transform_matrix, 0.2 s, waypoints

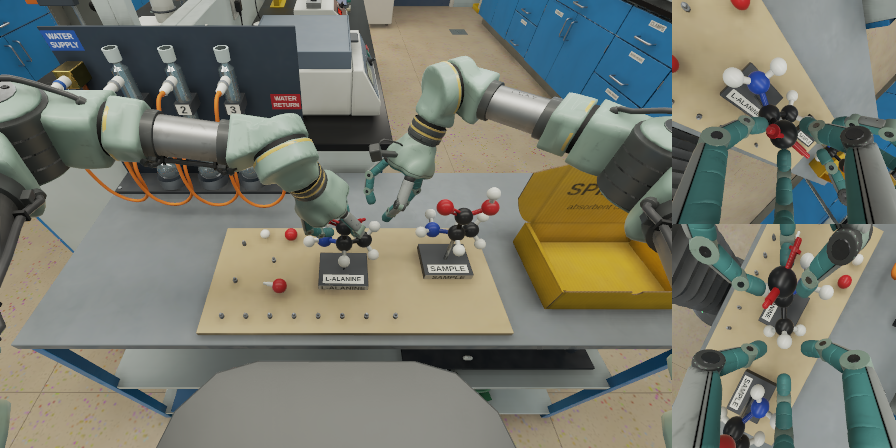R 550 -99 945, -19 33 -92, 98 -2 -20, 44, tips 0 -30 146, 26 15 146, -26 15 146. L 503 -12 945, 28 -34 -90, 93 -13 34, 42, tips 0 29 146, 25 -15 147, -25 -14 146. Base. Head 0 48. Camera 106 -1 1391, 66 0 -75, 0 -100 0
right matrix: 0.083 0.979 -0.185 0.550 0.943 -0.017 0.334 -0.099 0.323 -0.202 -0.924 0.945; gripper: 0.044; thumb: 0.000 -0.030 0.146; index: 0.026 0.015 0.146; middle: -0.026 0.015 0.146
left matrix: 0.236 0.930 0.280 0.503 0.931 -0.134 -0.340 -0.012 -0.279 0.341 -0.898 0.945; gripper: 0.042; thumb: 0.000 0.029 0.146; index: 0.025 -0.015 0.147; middle: -0.025 -0.014 0.146
base: 0.000 0.000 0.000
head: 0.001 0.839

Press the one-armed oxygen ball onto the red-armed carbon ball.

right matrix: 0.100 0.983 -0.153 0.545 0.945 -0.046 0.322 -0.089 0.310 -0.177 -0.934 0.963; gripper: 0.046; thumb: 0.000 -0.031 0.146; index: 0.027 0.016 0.146; middle: -0.027 0.015 0.146
left matrix: 0.179 0.945 0.273 0.490 0.937 -0.079 -0.341 0.004 -0.301 0.317 -0.899 0.969; gripper: 0.045; thumb: 0.000 0.031 0.146; index: 0.027 -0.016 0.147; middle: -0.027 -0.015 0.146
